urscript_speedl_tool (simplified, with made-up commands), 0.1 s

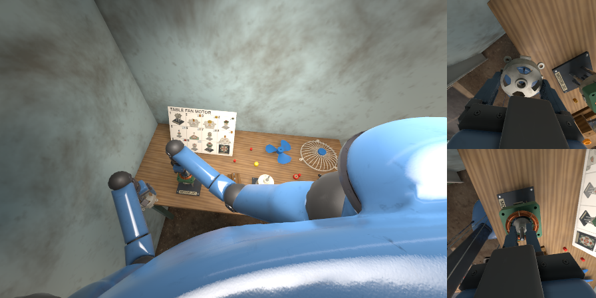R -201 786 360, -1 100 0, 13 0 99, 21. L -385 800 225, 0 100 0, 77 0 63, 84. Base. Camera 1757, 0 84 54, 100 0 0

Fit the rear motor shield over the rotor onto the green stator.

right: speedl(in_tool([-0.028, -0.004, -0.137, 0.00, 0.00, 0.04]), a=5)
right: rq_move(199)
left: speedl(in_tool([0.000, 0.189, -0.100, -0.03, -0.02, 0.66]), a=5)
left: rq_move(55)
set_base([0.000, 0.000, 0.00])
